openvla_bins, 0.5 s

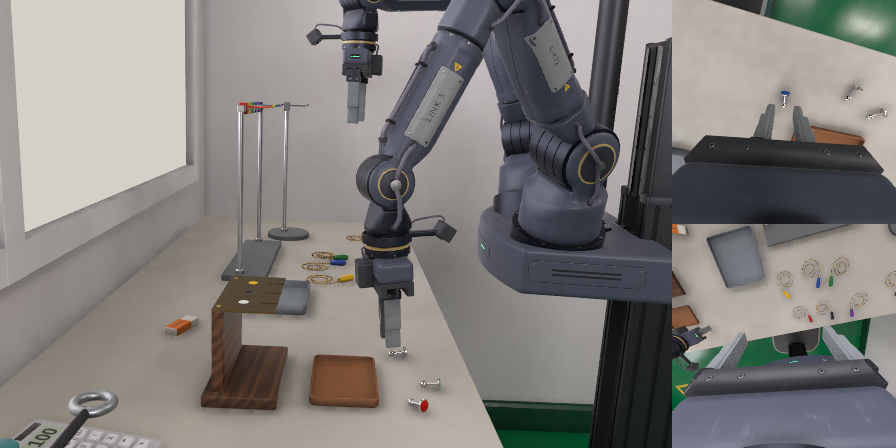R 38 -207 1192, -4 98 20, 13 -19 97, 110. L 78 159 901, 5 98 21, 14 20 -97, 26. Camera 366, 4 -98 -20

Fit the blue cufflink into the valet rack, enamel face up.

128 128 128 128 128 128 255 128 142 131 128 129 128 60
